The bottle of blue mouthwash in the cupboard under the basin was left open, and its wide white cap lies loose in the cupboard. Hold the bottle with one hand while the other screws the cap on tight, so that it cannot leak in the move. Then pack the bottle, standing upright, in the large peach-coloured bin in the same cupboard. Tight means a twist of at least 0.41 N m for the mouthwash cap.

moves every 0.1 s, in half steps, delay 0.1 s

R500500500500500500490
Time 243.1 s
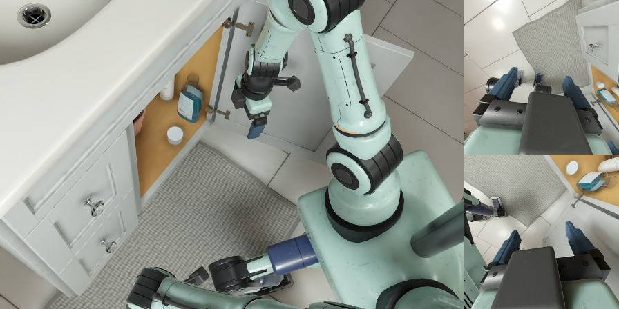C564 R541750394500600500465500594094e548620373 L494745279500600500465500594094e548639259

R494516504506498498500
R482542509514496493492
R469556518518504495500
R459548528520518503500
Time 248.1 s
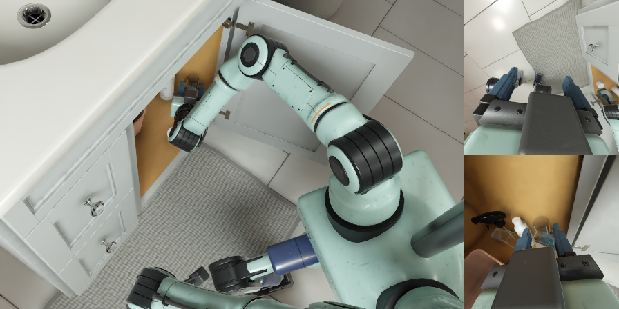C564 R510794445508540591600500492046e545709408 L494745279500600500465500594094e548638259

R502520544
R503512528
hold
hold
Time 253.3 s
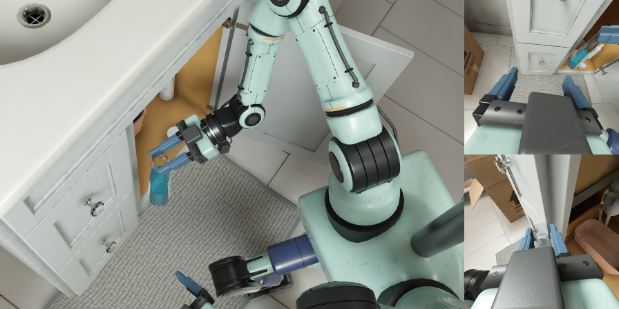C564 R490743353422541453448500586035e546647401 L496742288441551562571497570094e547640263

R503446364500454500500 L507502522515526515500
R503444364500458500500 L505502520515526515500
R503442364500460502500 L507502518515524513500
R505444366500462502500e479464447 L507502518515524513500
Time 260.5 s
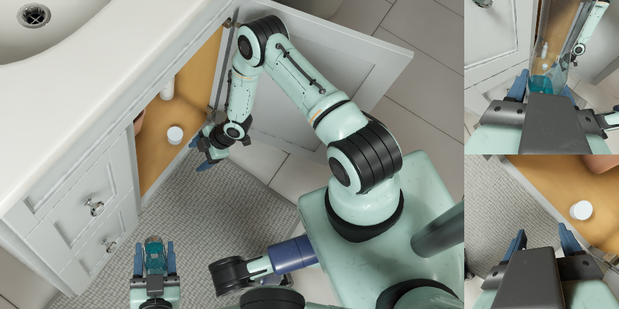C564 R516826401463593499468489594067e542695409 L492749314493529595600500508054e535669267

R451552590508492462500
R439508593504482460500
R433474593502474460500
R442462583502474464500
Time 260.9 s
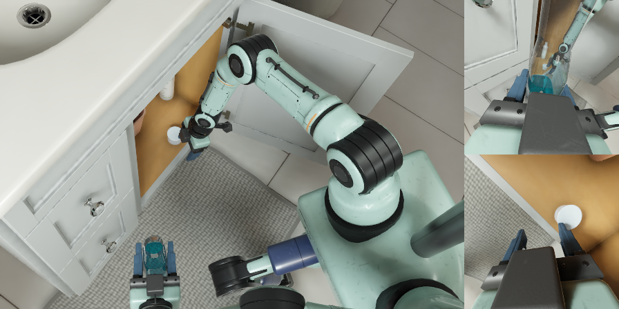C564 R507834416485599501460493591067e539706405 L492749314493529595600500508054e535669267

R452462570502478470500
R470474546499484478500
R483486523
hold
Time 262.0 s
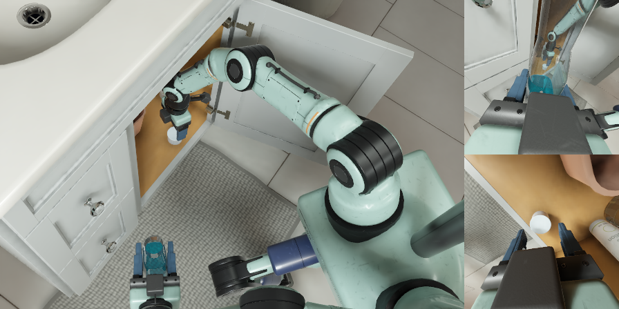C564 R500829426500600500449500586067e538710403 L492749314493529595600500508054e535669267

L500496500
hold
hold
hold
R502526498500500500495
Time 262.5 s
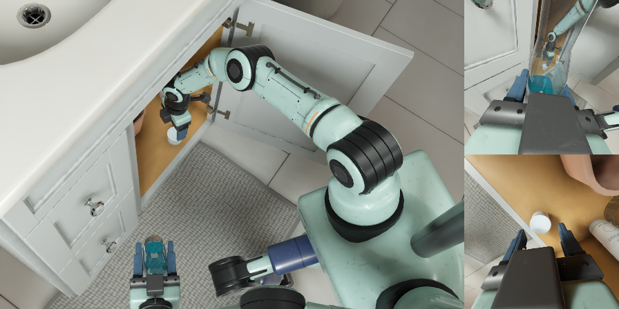C564 R500829426500600500449500586067e538710403 L492749314493529595600500508054e535669267

R502552494
R502572492
R502568496
R502544498
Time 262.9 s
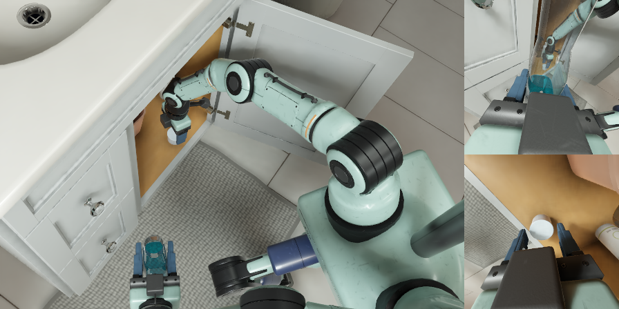C564 R500837425500600499449501586062e539718400 L492749314493529595600500508054e535669267

R502522500
hold
R500502500502500500495
hold
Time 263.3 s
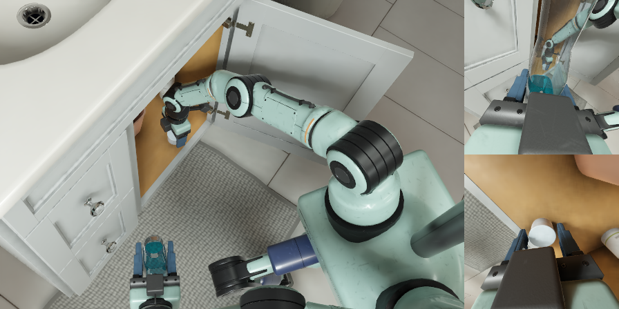C564 R500841425500600500449500586057e540726395 L492749314493529595600500508054e535669267

R500500500500500500495
R500500500
R500500500500500500495
hold
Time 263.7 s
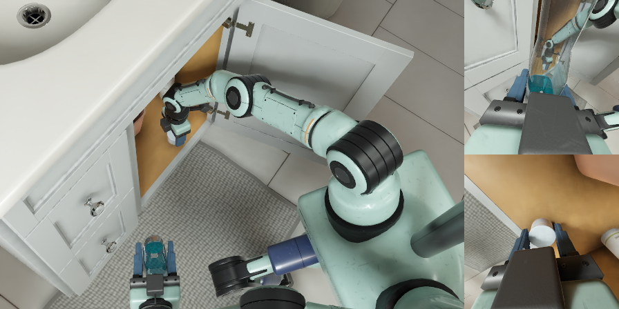C564 R500841425500600500449500586047e540726395 L492749314493529595600500508054e535669267

R500500500500500500495
R500500500
hold
hold
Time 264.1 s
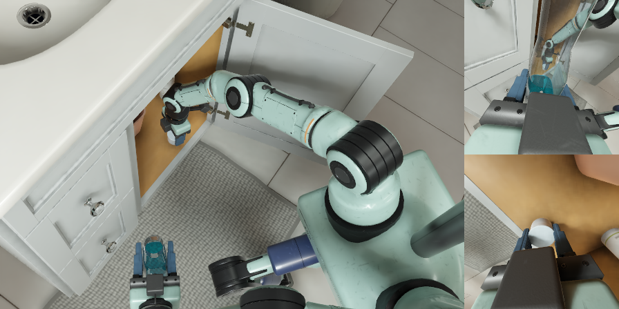C564 R500841425500600500449500586046e540726395 L492749314493529595600500508054e535669267

R508478492500500500495
R517456483498502502500
R530434467494504504500
R537426450486508505500
R546420430480512509500
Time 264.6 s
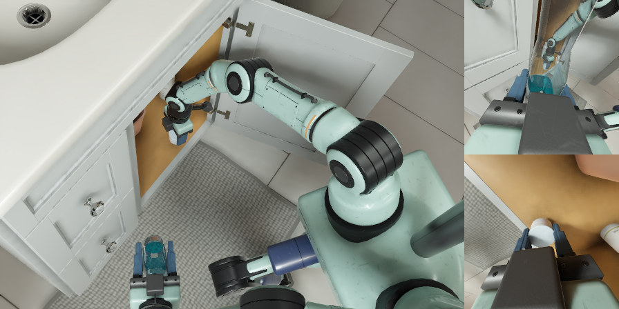C564 R503834422499600498450501587045e539710404 L492749314493529595600500508054e535669267

R548412416473516511500
R551406405469518512500
R551402403469516512500
R549400402471514511500
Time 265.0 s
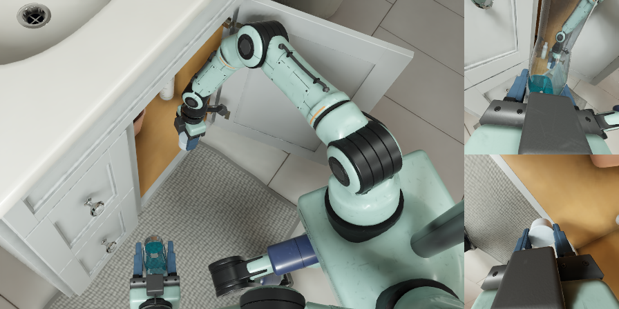C564 R510822411493599487457508590045e543695410 L492749314493529595600500508054e535669267

R545398404476510509500
R539396406482504507500
R533392408490498505500
R529390411496490502500
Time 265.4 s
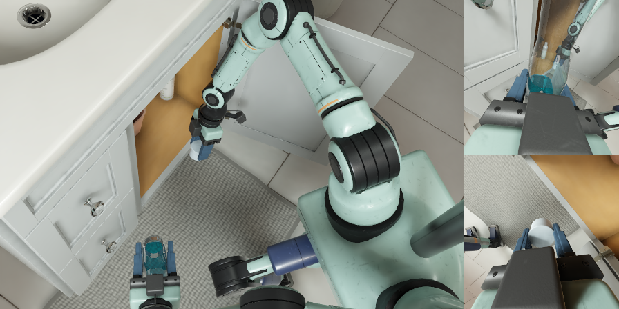C564 R519803393486595474462519590045e552674414 L492749314493529595600500508054e535669267

R522388415504484498500
R518388419508478494500
R514386423514474491500
R508384426518472491500
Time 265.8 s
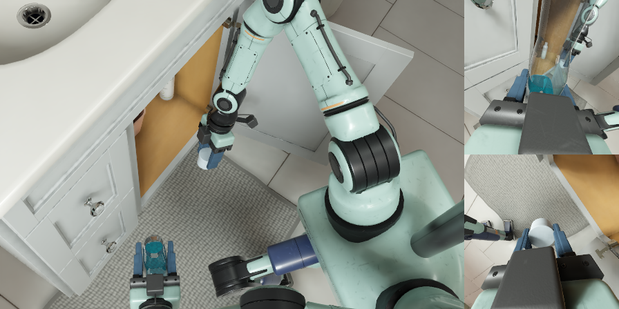C564 R522784379489596475454517587045e544653403 L492749314493529595600500508054e535669267

R502382428520468491500
R494382432520464491500
R485382433520460491500
R479384439520458491500
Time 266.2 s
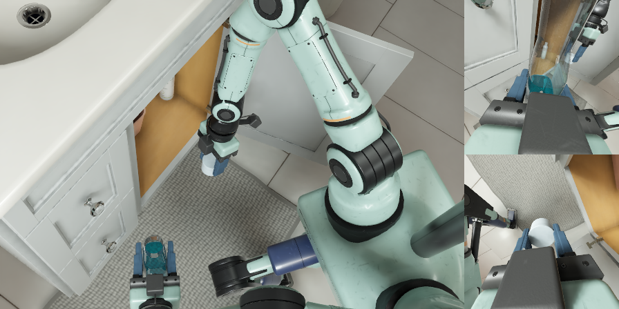C564 R523767369496599484441511580045e538636385 L492749314493529595600500508054e535669267

R473386441520458493500
R471390446520458493500
R467392450520456495500
R462396454520456495500
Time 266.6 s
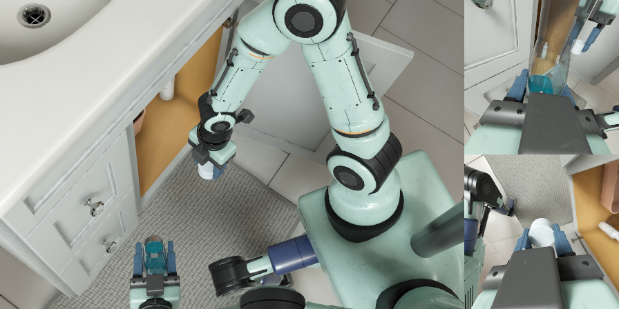C564 R518746358504600497422505563045e546617364 L492749314493529595600500508054e535669267

R460398456520454495500
R458400454518454495500
R458402452518454495500
R457404444514454495500
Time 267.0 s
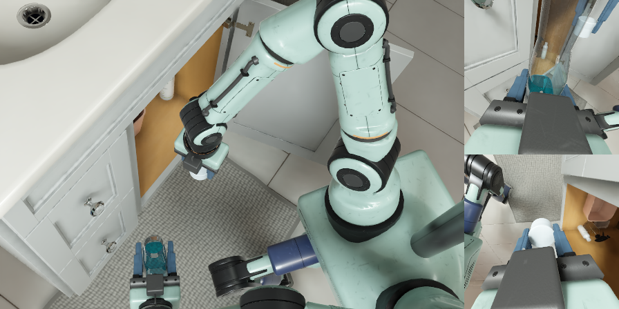C564 R512729350506599510409501541045e554612357 L492749314493529595600500508054e535669267

R457408436512454495500
R456418418506454496500
R459430402498454500500
R462450382488456501500
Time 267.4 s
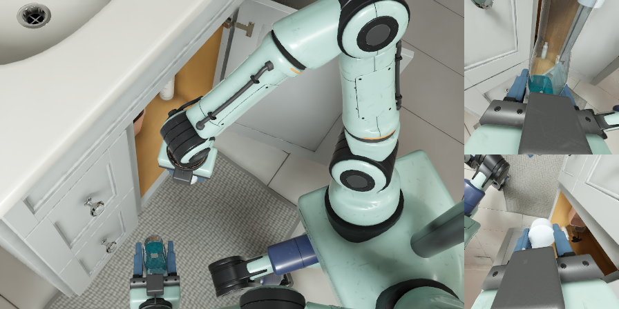C564 R506715341505598517402501518045e556611356 L492749314493529595600500508054e535669267

R467470368478458501500
R473484364474462501500
R477492371472464501500
R485494407478458501500
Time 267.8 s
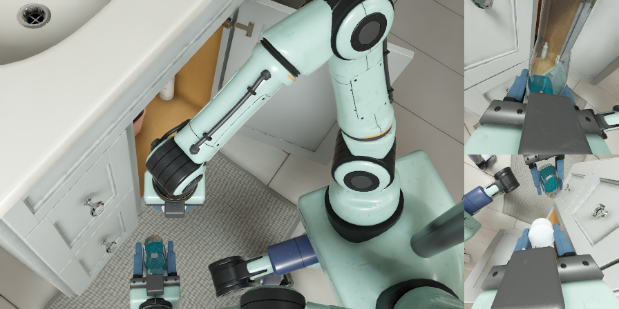C564 R499709318501600507400501491045e548614356 L492749314493529595600500508054e535669267

R491498449488444499500
R497500484496416500500
R500500498498390500500
R500500502500372500500
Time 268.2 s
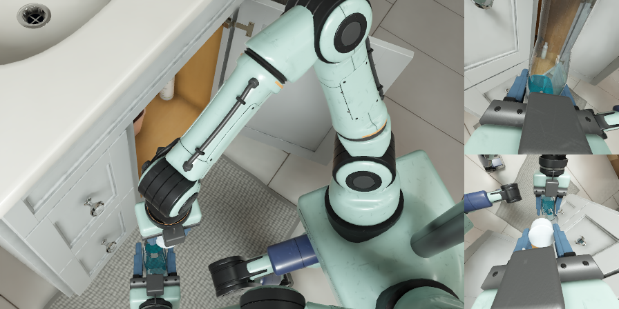C564 R498708309500600500410500457045e545616356 L492749314493529595600500508054e535669267

R502500502500364500500
R500500500500360500500
R500500500500360500500
R500500500500360500500
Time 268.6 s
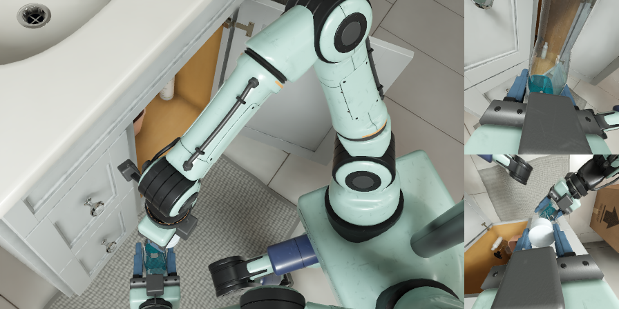C564 R498708309500600500466500406045e545616356 L492749314493529595600500508054e535669267

R500500500500364500500
R500500500500388500500
R500500500500416500500
R500500500500444500500
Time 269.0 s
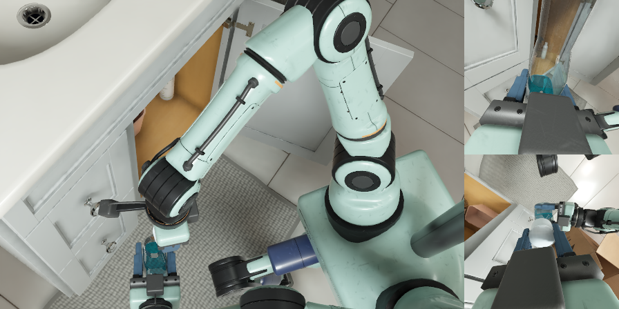C564 R498708309500600500537500407045e545616356 L492749314493529595600500508054e535669267

R500500500500460500500
R500500500500476500500
hold
R500500500500496500500
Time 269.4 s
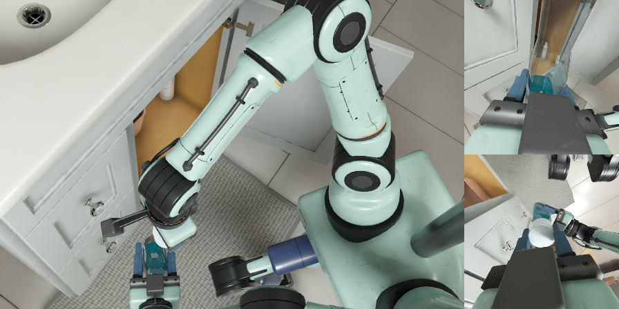C564 R498708309500600500557500418045e545616356 L492749314493529595600500508054e535669267

hold
hold
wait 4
R488506495500500500507
R477512489e463524510
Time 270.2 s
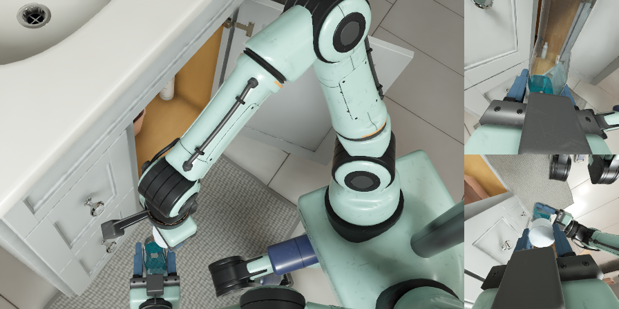C564 R498708309500600500557500418045e545616356 L492749314493529595600500508054e535669267

R469518484
R471518486
R480518491
R490518495
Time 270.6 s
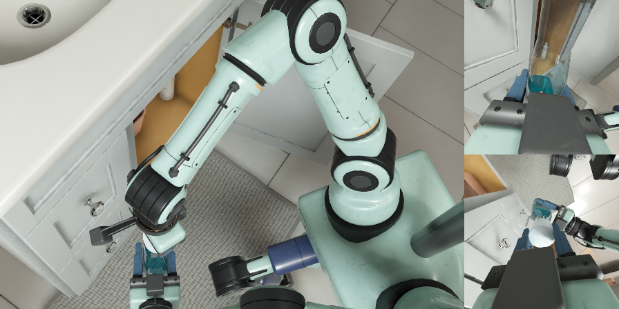C564 R493711307500600500557500418046e538621358 L492749314493529595600500508054e535669267

R496516498
R500516500
R500514500
R500512500
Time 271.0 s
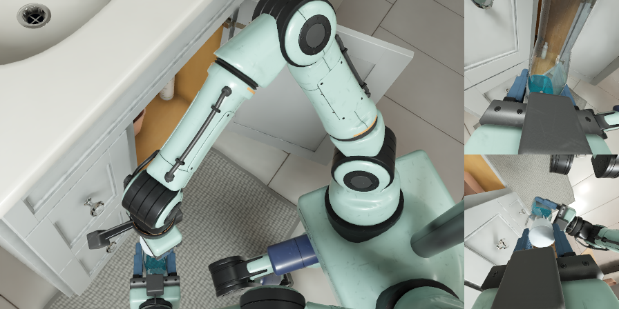C564 R492714306500600500558500418046e536622358 L492749314493529595600500508054e535669267

R500508500
hold
hold
hold
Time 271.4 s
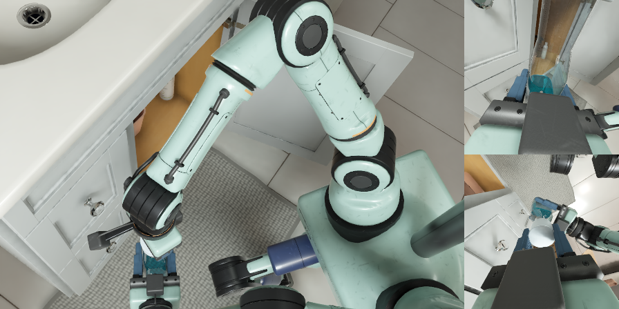C564 R492715306500600500557500418046e535623358 L492749314493529595600500508054e535669267

R500508500
R500518500
R500524500
R500526500500504500500
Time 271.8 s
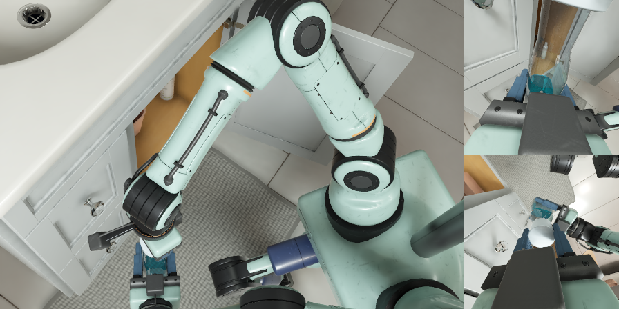C564 R492717306500600500557500418046e534624358 L492749314493529595600500508054e535669267

R500518500500526500500 L498500500500494500500
R502510498500556500500 L496500500500490500500
R502504498500592500500 L494498502500482500500
R502502498500618500500 L494496502500476500500
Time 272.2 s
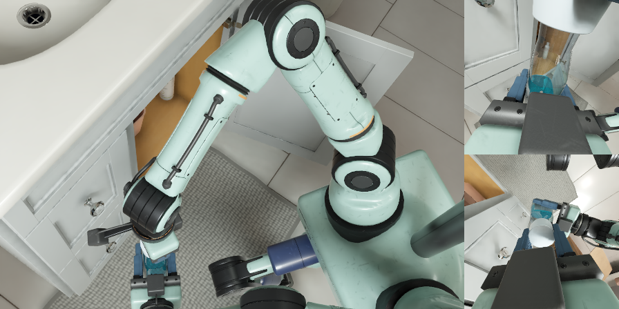C564 R492719306500600500536500407046e533624357 L491749314488529595599500512054e536668267

R502502496500636500500 L492496500500470500500
R500502496498642500500 L492496500498468500500
R500502496498644500500 L492496500498468500500
R500504496498644500500 L492496500498470500500e508476508
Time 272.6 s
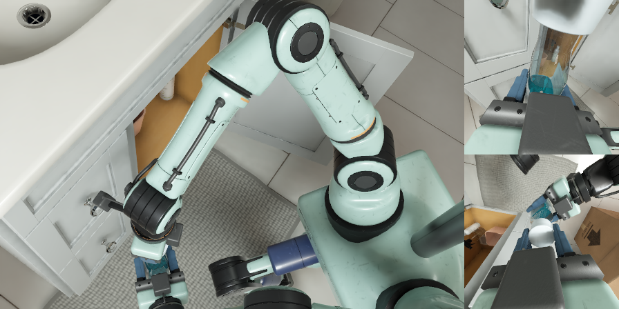C564 R492719306500600501469501405046e534623356 L490749314474529592596500528054e536665267

R500504494498644500500 L492496500500470500500e507478510
R498504496500644500500 L492496502500470500500
R498502496498646500500 L492496500500470500500
R498504496498646500500 L492496500498470500500
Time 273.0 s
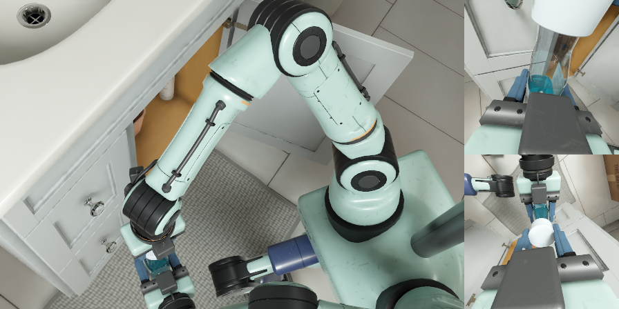C564 R492719306500600501410500457046e535622354 L489749313458529586590500544054e537662268

R498504496498646502500 L492496500498470500500
R498504498498644502500 L492496500498470502500
R498502498498644502500 L492496500500470502500
R498502498498644502500 L494496500500470502500
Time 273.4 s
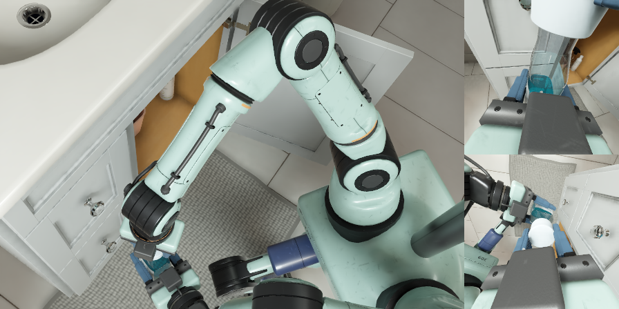C564 R492720306500600501412499547046e535621352 L487749312442530576579499561054e538659269

R498502498498644500500 L494496498500468502500
R496502500496644500500 L494496498498468502500
R498502500496644500500 L494496498498470502500
R498502500498644502500 L494496498498470504500e507494526
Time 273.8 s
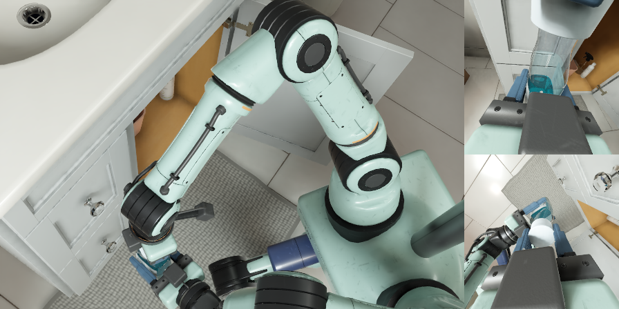C564 R492720306500600501473499596046e536621351 L486749312429530564567499575054e539658271

R500504500498646500500 L496496496500470504500
R500504500498646500500 L496496496500470504500
R500502502498646500500 L496496496500470502500
R502502500500644500500 L494494496500470502500
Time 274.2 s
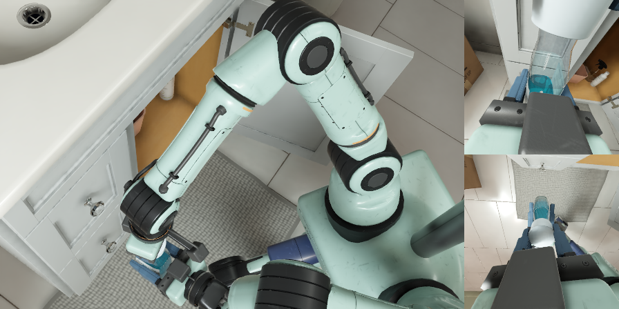C564 R492720307500600500553500585046e536620350 L485749311419530550553499585054e540658275

R502502500500644500500 L494496496500468502500
R504504500498644500500 L496496496500468502500
R504504500498644500500 L496498494498468502500
R504504498498640500500e500500502 L496496494498470500500e508498532
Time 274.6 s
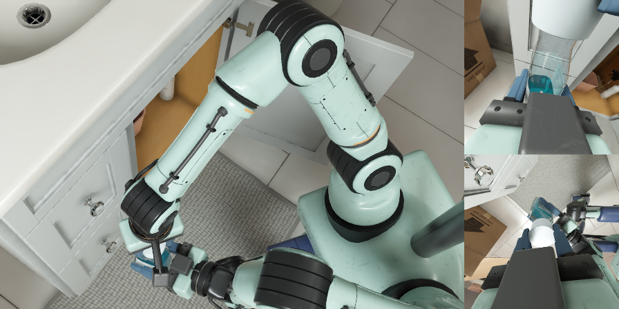C564 R492720307500600500598500520046e537620349 L485749310411529535536500593054e541658279

R504502498498616500500 L496496494500474500500
R502502500500596500507 L495496490500474500500
R504504502500572498500 L495496490498476502500
R504504502502552496500
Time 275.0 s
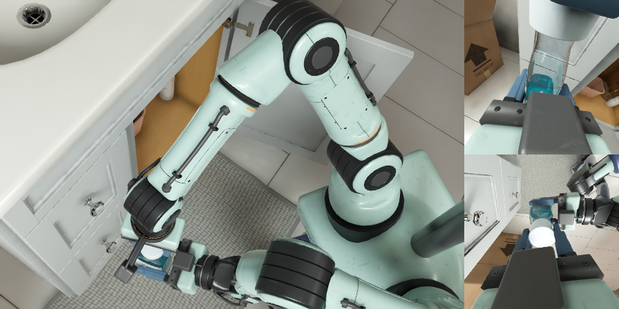C564 R492720307499600500594501467047e538619349 L485749309408529527528499596053e541658282

R502504502500534498500
hold
hold
hold
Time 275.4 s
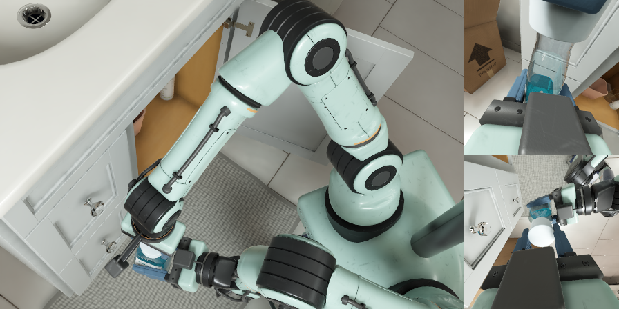C564 R492720306498600500590501457046e538619349 L485749309408530525527500596053e542658283

hold
hold
hold
R500500500500500500500
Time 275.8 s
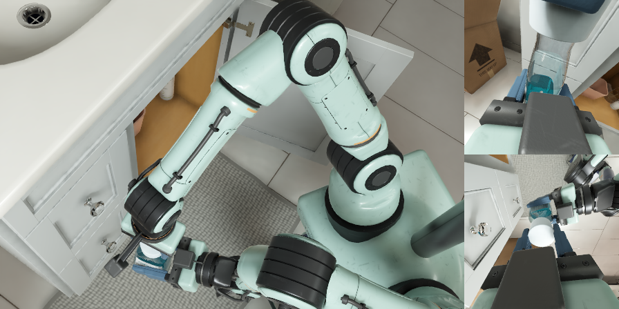C564 R492720306498600500590501456046e538619349 L484749309408529525526501596053e542658283

hold
hold
hold
R500500500500500500500
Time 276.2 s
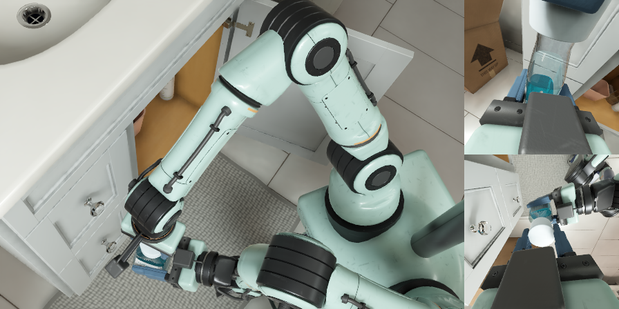C564 R492720306498600500591502458046e538619349 L484749309407529523525501597053e542658283

hold
hold
hold
hold
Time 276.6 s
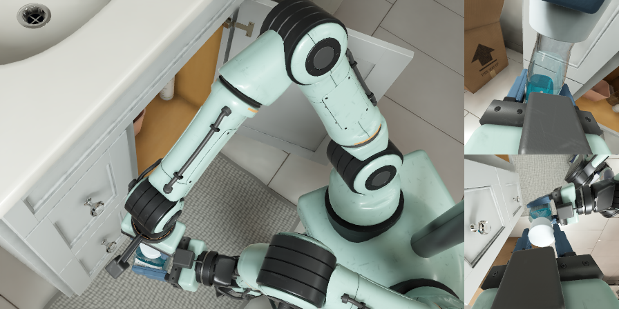C564 R492720306498600500591502459046e538619349 L484749309407529523524501597053e542658284

R500500500500502500516
hold
R500500500
hold
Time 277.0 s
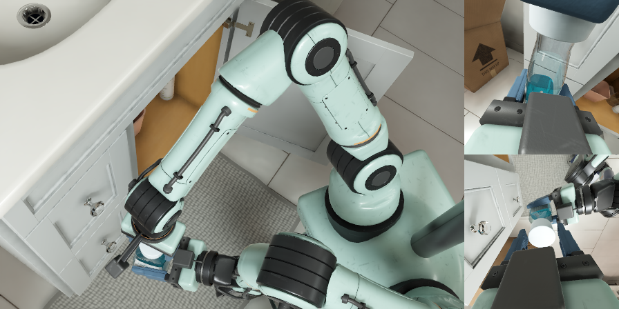C564 R492720306498600500591502458062e538619349 L484749309407529522523500597053e542658283

hold
hold
R500502500486498505500
R502506500469494510500
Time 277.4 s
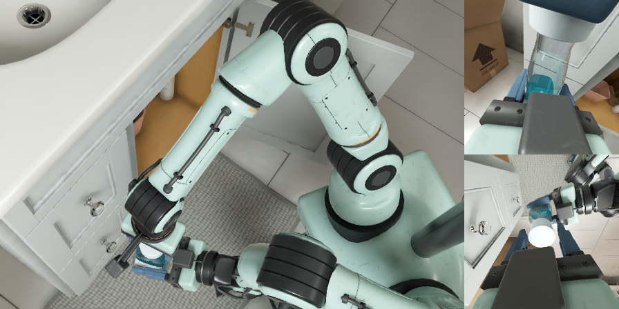C564 R492720306497600498591502458062e538619350 L484749309407529522523500597053e542658283

R502506500457492516500
R502504498453492518500
R500502496453494518500 L500500500
R498500496455494518500
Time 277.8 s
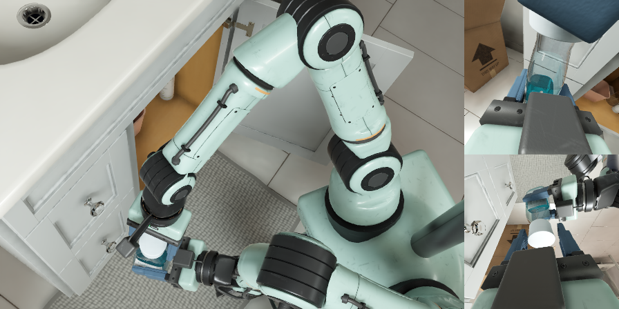C564 R492721306489596473592499462062e544616355 L484749309407529522523500597053e542658283

R496500498457494518500
R496500498461494516500
R498500498463494516500
R498498496461494514500
